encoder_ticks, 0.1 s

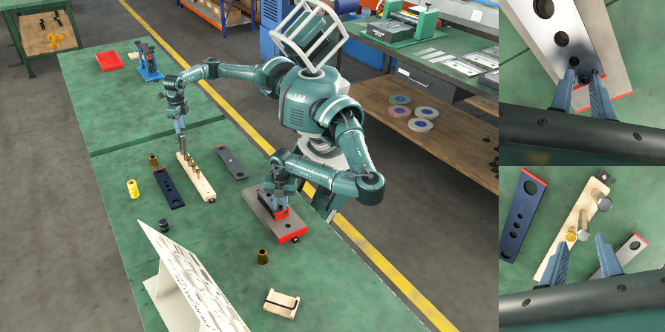R joints 89 51 -77 92 -90 102 86, 495 -276 192, 0 0 -100, -70 -71 0, 36. L joints 71 70 -79 135 80 -90 115, 316 255 86, 0 1 -100, -77 64 0, 22. Torso joints 382. Base. Camera 860 1150 1067, -34 -72 -61, -89 46 -4
3061,2625,1167,3098,1024,3205,3031,36,2853,2849,1148,3585,2960,1028,3351,22,382,0,0,2048

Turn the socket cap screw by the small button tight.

3061,2625,1167,3099,1023,3204,3031,36,2843,2852,1158,3588,2955,1029,3652,0,383,0,0,2048
